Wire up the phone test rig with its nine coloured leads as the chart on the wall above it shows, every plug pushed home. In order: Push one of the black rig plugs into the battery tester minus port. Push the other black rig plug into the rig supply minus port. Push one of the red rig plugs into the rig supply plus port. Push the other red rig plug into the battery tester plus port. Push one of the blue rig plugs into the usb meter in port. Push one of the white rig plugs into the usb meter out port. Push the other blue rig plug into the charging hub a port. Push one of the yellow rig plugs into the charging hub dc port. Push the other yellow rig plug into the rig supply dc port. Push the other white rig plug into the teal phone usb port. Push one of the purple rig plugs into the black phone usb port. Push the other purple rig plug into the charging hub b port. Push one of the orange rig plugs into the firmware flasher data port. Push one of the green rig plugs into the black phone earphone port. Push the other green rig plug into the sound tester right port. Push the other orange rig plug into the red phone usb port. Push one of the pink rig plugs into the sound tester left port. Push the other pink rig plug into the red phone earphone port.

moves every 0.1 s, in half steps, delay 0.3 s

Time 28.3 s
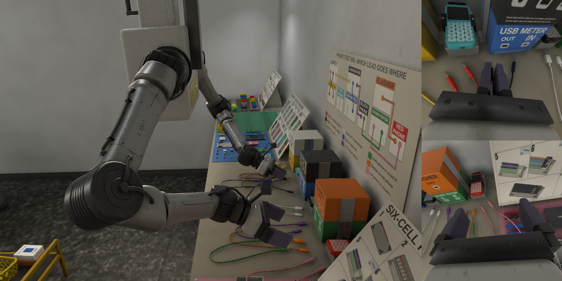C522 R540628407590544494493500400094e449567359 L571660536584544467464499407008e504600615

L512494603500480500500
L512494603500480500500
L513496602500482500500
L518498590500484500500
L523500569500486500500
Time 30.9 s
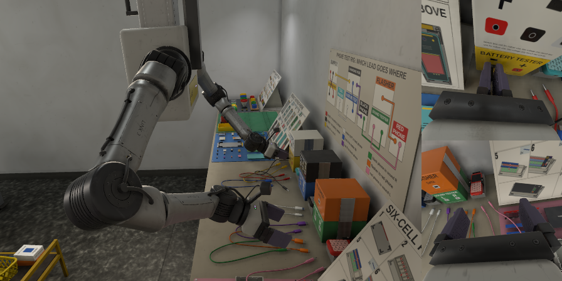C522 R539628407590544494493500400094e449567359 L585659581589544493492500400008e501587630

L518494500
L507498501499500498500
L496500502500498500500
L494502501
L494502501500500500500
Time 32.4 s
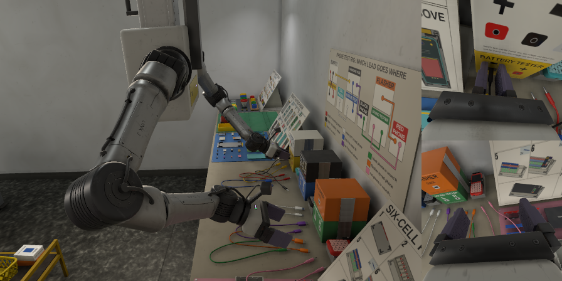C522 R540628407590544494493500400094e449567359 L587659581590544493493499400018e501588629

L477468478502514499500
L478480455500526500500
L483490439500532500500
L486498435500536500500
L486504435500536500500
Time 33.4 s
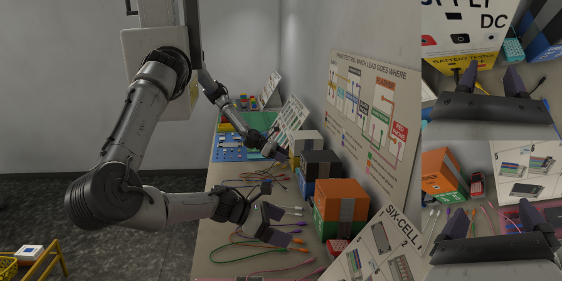C522 R540628407590544494493500400094e449567359 L580653562582544463459501409050e502585631

L484504436498536501500
L484502436500536500500
L484502436500536500500
L482502437500536500500
L481504440501536502500
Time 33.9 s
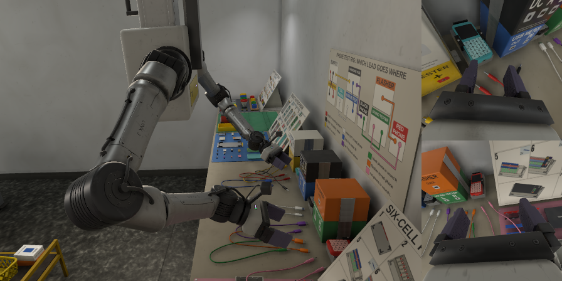C522 R540628407590544494493500400094e449567359 L576654545565544438431500428050e504589627

L483502443500534500500
L489502454500528500500
L489500467500518500500
L496500484500510500500
L498500496
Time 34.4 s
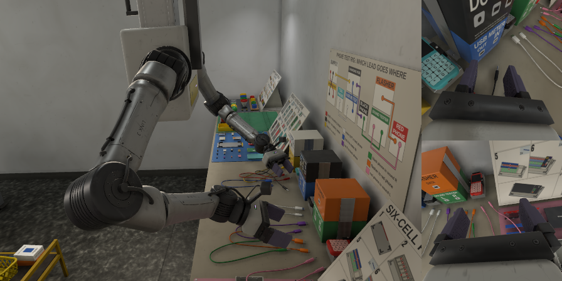C522 R540628407590544494493500400094e449567359 L572655529541544420411500454050e502598618

L500500500
hold
L500502500500500500469
L497514499500498500500
L496528497
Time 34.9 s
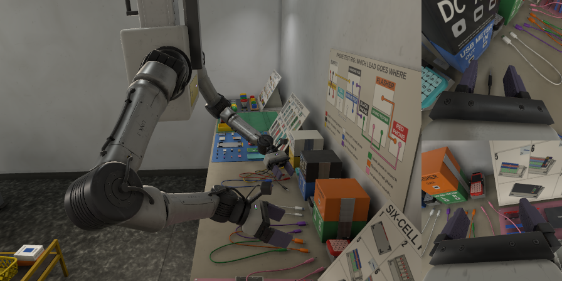C522 R540628407590544494493500400094e449567359 L571655524534544417407500462050e504600616

L493536495500498500500
L494538497
L496534500
L498526501
L500520500
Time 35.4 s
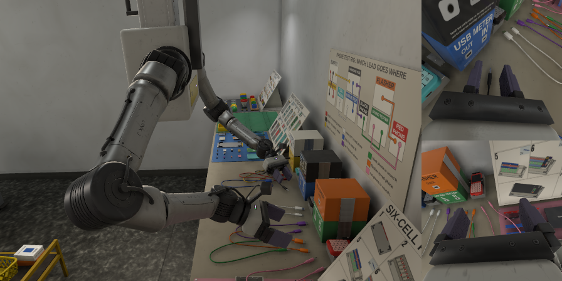C522 R540628407590544494493500400094e449567359 L570661523535544417408500461031e501603613

L502518499
hold
L500510500500500500481
hold
hold
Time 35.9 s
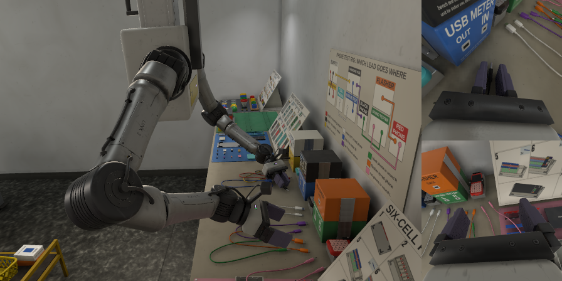C522 R540628407590544494493500400094e449567359 L570666524535544417408500461019e499607608

hold
hold
hold
hold
hold
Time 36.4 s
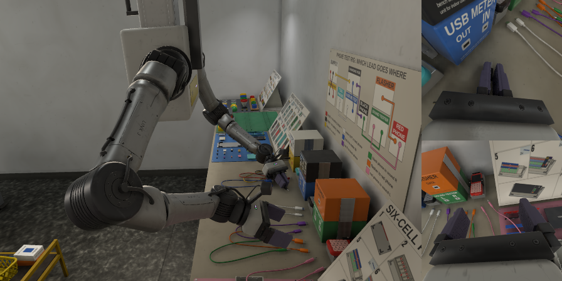C522 R540628407590544494493500400094e449567359 L570666524535546418408499460008e500606609

L496486505497498495500
L495466512497494495500
L497456529497482499500
L507462546498470501500
L512466552499466498500
L509470552499466498500e548426556
L510468558500464500500e539432547
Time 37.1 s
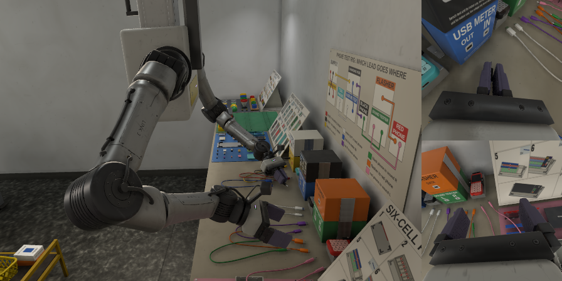C522 R539628407590544494493500400094e449567359 L569661527541544420411500455008e499603615

L510472561501464502500e516450539
L507474560500464500500e499462532
L509470559500462500500e490470528
L510468561500462500500e486474525
L510470561500462500500
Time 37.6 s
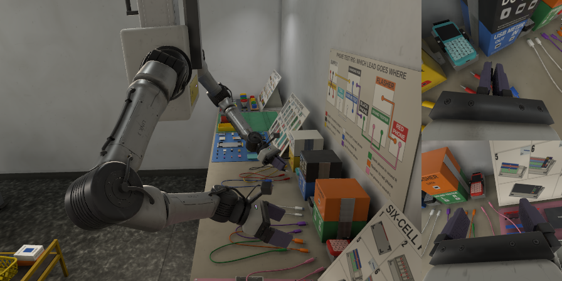C522 R540628407590544494493500400094e449567359 L572653542564544437430500429008e506586628

L510470561500464500500
L507470560500464500500
L508468562499462498500
L507470560499462498500
L513474554500466500500
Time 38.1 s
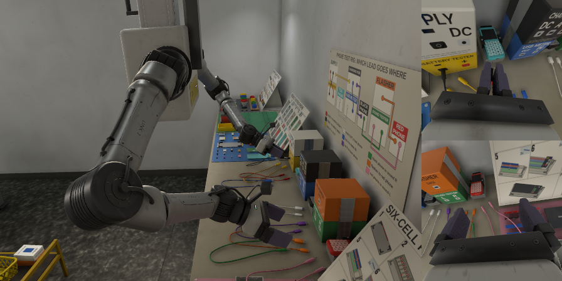C522 R540628407590544494493500400094e449567359 L574645558581544462458500409008e503579635

L518480547501470502500
L525490530499480503500
L528502510499490503500
L520506499499498503500
L510502497
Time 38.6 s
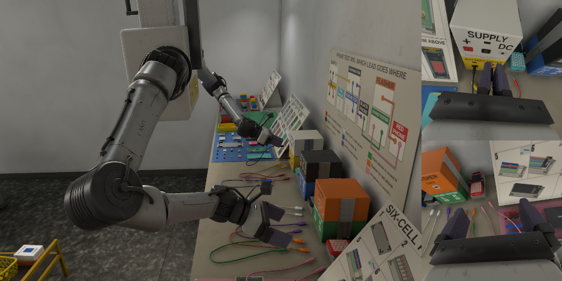C522 R540628407590544494493500400094e449567359 L576637573589544490489500401008e500575638

hold
hold
hold
hold
hold
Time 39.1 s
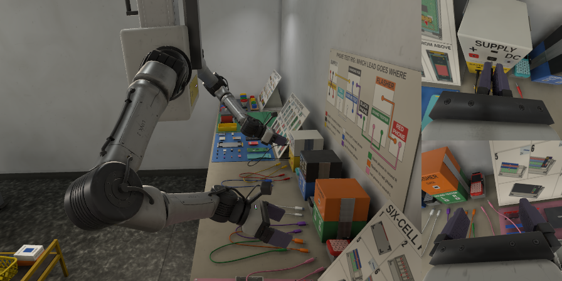C522 R540628407590544494493500400094e449567359 L581638574588546493493499400008e502576637

L504500500
L512500501
L518500500
L520498499
L519498497
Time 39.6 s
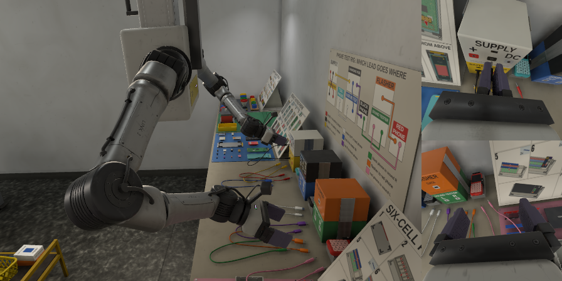C522 R540628407590544494493500400094e449567359 L581638574588546493493499400008e502576637

L524496498499500498500
L529494498500500496500
L526492498
L526492498
L526492498499500494500
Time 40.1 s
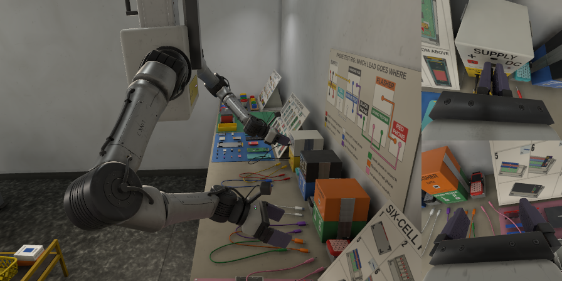C522 R539628407590544494493500400094e449567359 L585638574588547493493499400008e504577636

hold
hold
L506496499499500498500
L496500500500500500500
L494502501500500500500
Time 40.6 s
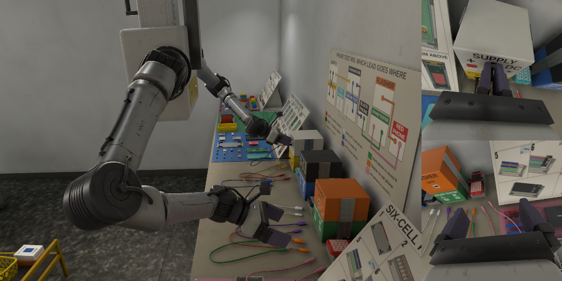C522 R539628407590544494493500400094e449567359 L586638574588546493493499400008e505577636

hold
hold
L499500498
L504498498500500500510
L504498500
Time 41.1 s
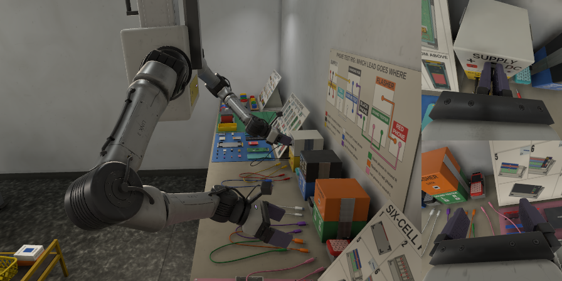C522 R540628407590544494493500400094e449567359 L586638574588546493493499400008e505577636

hold
hold
L501498497
L490480498501500497500
L479462495503498496532
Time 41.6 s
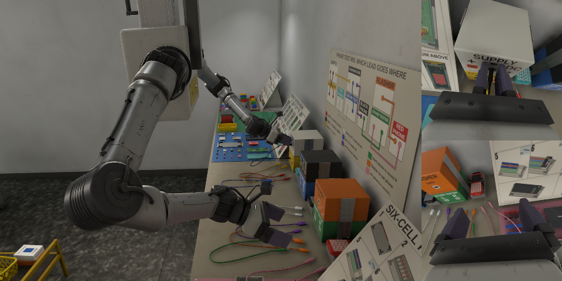C522 R540628407590544494493500400094e449567359 L587637574588546493493499400018e505577636

L468474478503486496500
L467500454501472497500e513548464
L466532436500464500500
L468556435500464500500
L470578444500466500500
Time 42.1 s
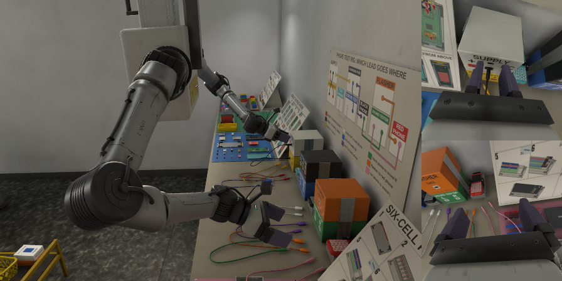C522 R540628407590544494493500400094e449567359 L583632572590544497497500400036e504576636

L475586452500470500500
L480576463500478500500
L486554474500486500500
L492526489500492500500
L496508497
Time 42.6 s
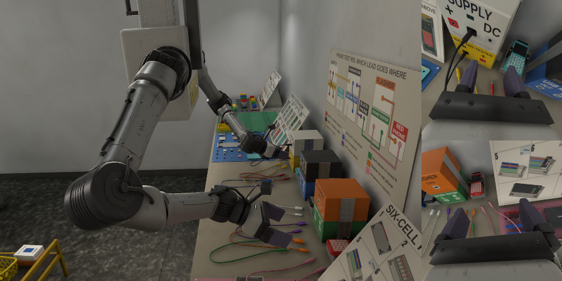C522 R540628407590544493493500400094e449567359 L575648557586544524527500404050e506598616

hold
hold
L502514499500500500469
L504530498500498500500
L503538496
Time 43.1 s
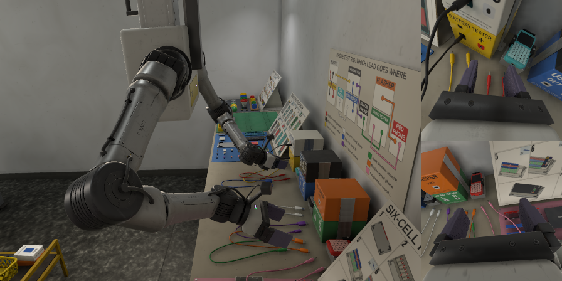C522 R540628407590544494493500400094e449567359 L573655553585544530534500406050e505604609

L500536496500498500500
L499532498
L500526500500498500500
L502522499
L502518499
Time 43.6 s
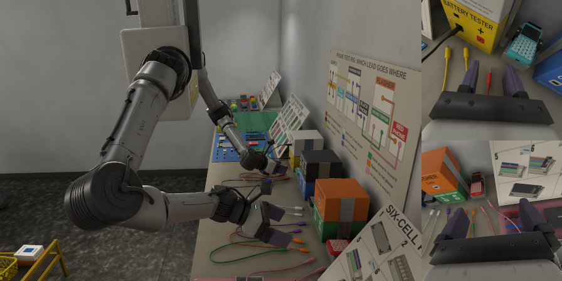C522 R540628407590544494493500400094e449567359 L573662553584544532535500406041e504607606

hold
L498510501500500500481
L498508501
hold
hold
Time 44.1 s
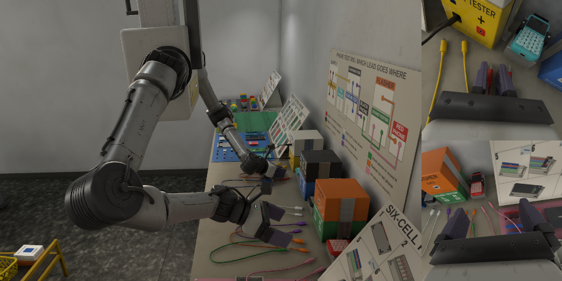C522 R540628407590544494493500400094e449567359 L574666553584545532536500407019e504608603

hold
hold
hold
hold
L491486500
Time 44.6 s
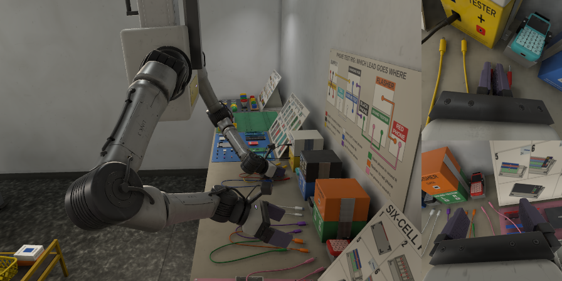C522 R540628407590544494493500400094e449567359 L574666553583546531536499407008e504608604

L484466504
L482444521502508499500
L486428542502516499500e496448577
L492418554500520500500e498432590
L497414554500520500500e498424590
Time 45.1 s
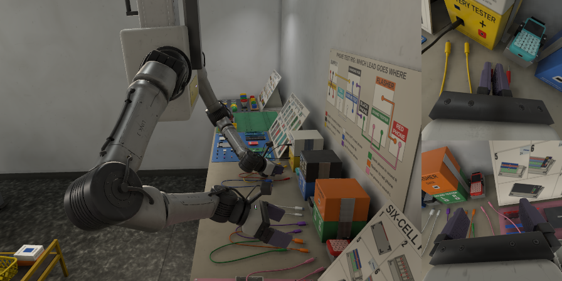C522 R539628406590544494493500400094e449567359 L571662553584544531535500406008e503607605

L501414554499522498500
L502420560500524500500
L502444572500530500500
L506474579500532500500
L515498571500530500500
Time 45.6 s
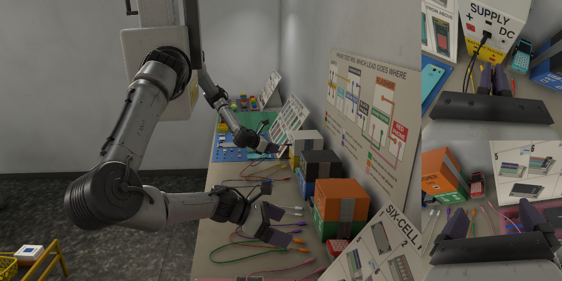C522 R540628406590544494493500400094e449567359 L570640567588544515517500401008e502590627

L530512552500524500500
L541512526
L544508506
L538508495499500503500
L529508496498500505500
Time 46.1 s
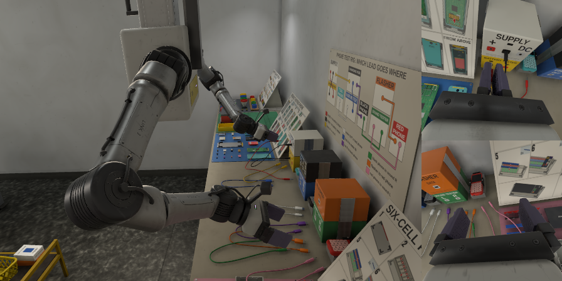C522 R540628407590544494493500400094e449567359 L574636584589544493492500400008e497569643

L517506498
hold
hold
L498500501
hold
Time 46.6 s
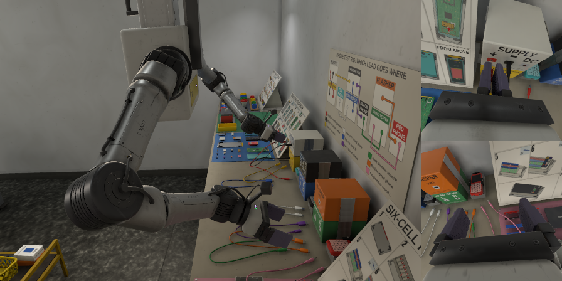C522 R540628407590544494493500400094e449567359 L582638583588546492492499400008e501570641

hold
L505500502
L512500501
L515498499
L517498498
L521498498499498498500
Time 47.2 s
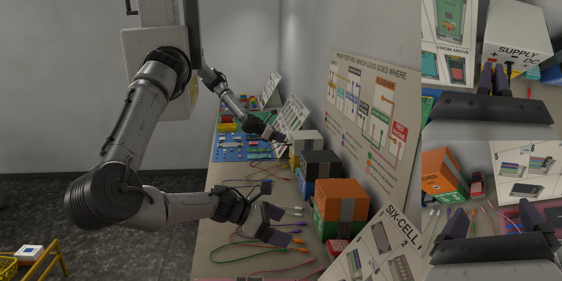C522 R540628407590544494493500400094e449567359 L583638584588546493492499400008e501570641

L525496500501498497500
L527494499
L525492500500500496500
L527492499
L527494499
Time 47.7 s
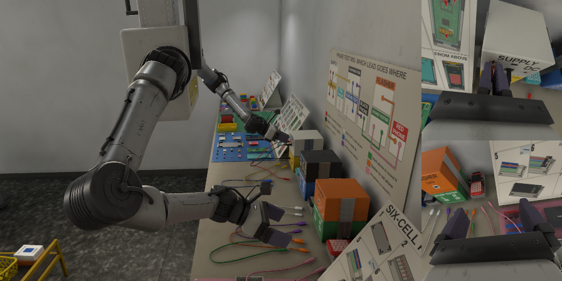C522 R539628407590544494493500400094e449567359 L586638583588546493492499400008e503571640

hold
L518494500
L507498501502498499500
L496500502501500502500
L495502503501500502500
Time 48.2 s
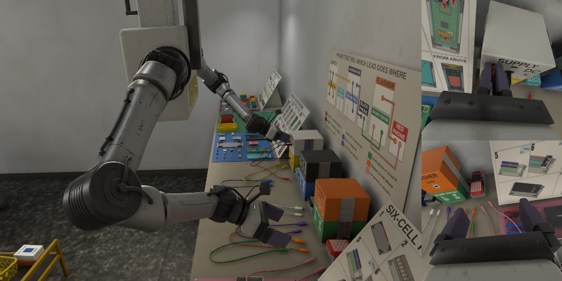C522 R539628407590544494493500400094e449567359 L587638583589546492492499400008e503572639

hold
hold
L500500500
L504500500500500500510
L505498502
hold
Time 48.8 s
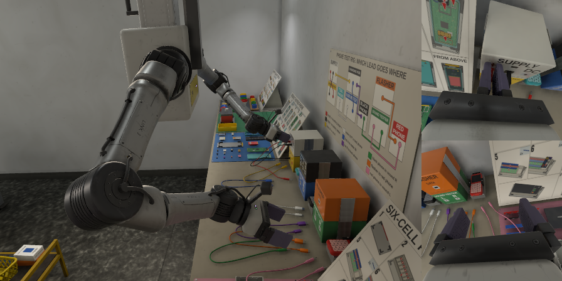C522 R540628406590544494493500400094e449567359 L587638583589546493492499400008e503572639

hold
hold
hold
L503496496
L494478497501500497500
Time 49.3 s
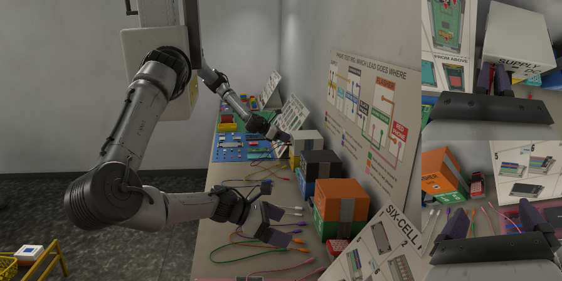C522 R539628407590544494493500400094e449567359 L587638584588546493492499400017e503572640

L484462491502502495533
L474472460501512497500
L472490422499522498500
L476506395499528498500e522528477
L479518389500528500500
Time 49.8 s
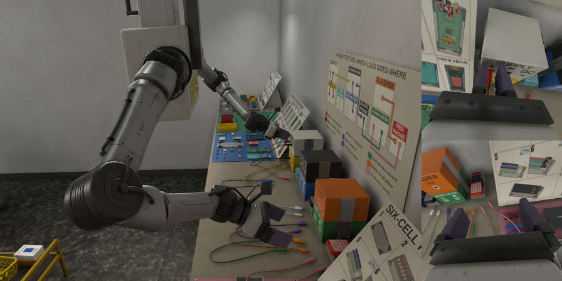C522 R540628407590544494493500400094e449567359 L586633583589544493492500400018e502570641

L480532395500528500500
L481548404500526500500
L483570425500520500500
L490584447500514500500
L493576465500510500500
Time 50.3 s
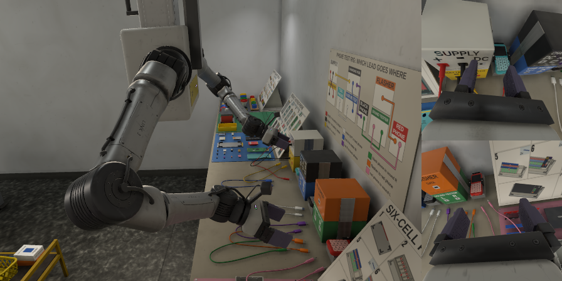C522 R540628407590544493493500400094e449567359 L580635558586544472469500405051e507577635

L495556478500506500500
L497528490
L498510496
hold
hold
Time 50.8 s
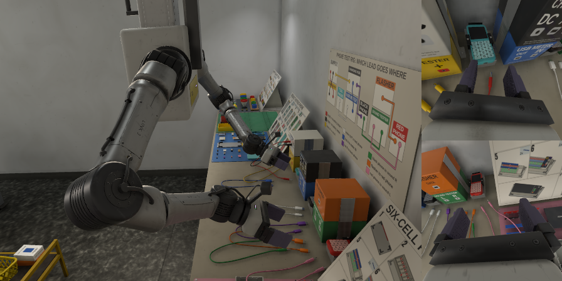C522 R540628407590544493493500400094e449567359 L577654544582543462458500409051e508591624

hold
hold
L501498502
hold
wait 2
L499514498500500500468
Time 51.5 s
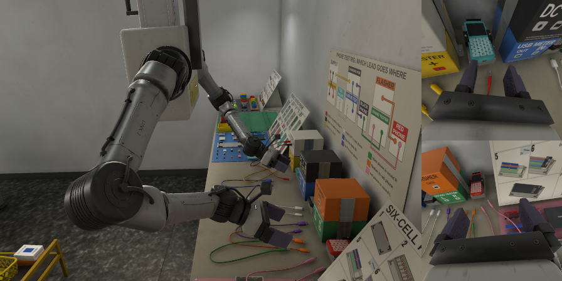C522 R540628407590544494493500400094e449567359 L577655544582544462458500409051e507592623

L498528496
L497538495
L497538495
L496534497501502502500
L497526499
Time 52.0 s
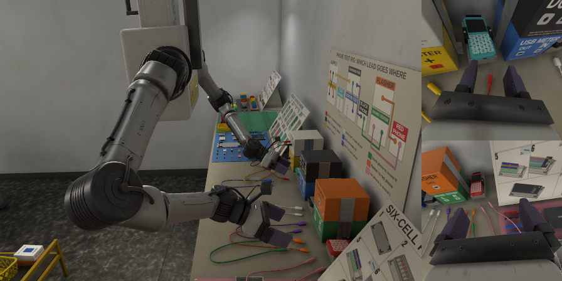C522 R540628407590544494493500400094e449567359 L577658543582544462458500409050e507593622

L500522500500500500500
L500518500
hold
L500502500
hold
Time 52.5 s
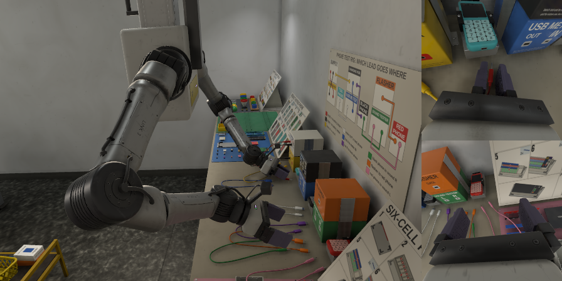C522 R540628407590544494493500400094e449567359 L577666543581544461457500410019e506597618

L502502499500500500482
hold
hold
hold
hold
hold
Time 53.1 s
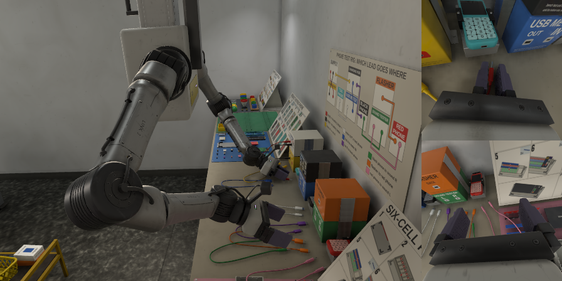C522 R540628407590544494493500400094e449567359 L576667543581544461457500410012e505598617

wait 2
L496476502500498500500
L494450506500496500500e509472529
L498420522500486500500
L504410537500474500500
L506438545500468500500
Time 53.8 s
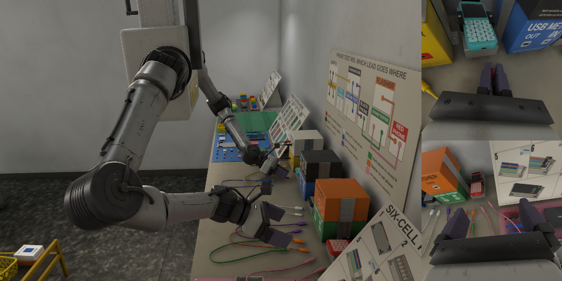C522 R540628406590544494493500400094e449567359 L576664543582544462458500409008e505597618

L507484546500466500500
L505536547500468500500
L505566547500472500500
L504552550500484500500
L507520551500494500500
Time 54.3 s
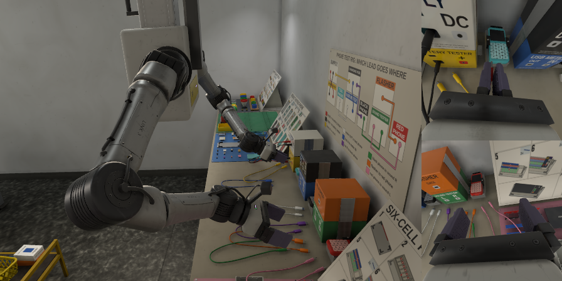C522 R540628407590544494493500400094e449567359 L577650553588544483482500402008e505590626

L512504548
L518500534
L513500516
hold
hold
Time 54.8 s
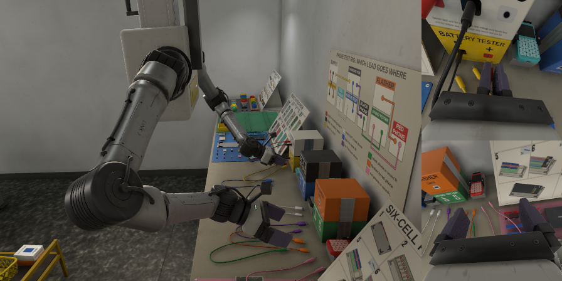C522 R540628407590544494493500400094e449567359 L579659566589544492491500400008e502592625

hold
hold
hold
L499502498
hold
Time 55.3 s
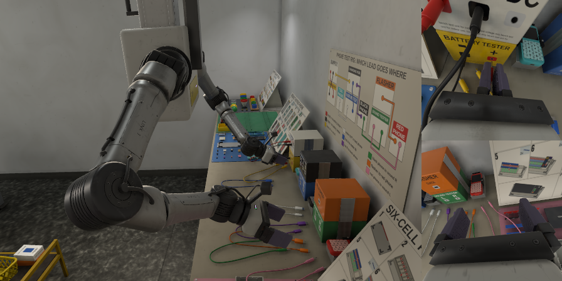C522 R540628407590544494493500400094e449567359 L580659567589544492491500400008e502591626

hold
hold
hold
L505498502
L513498502499498498500
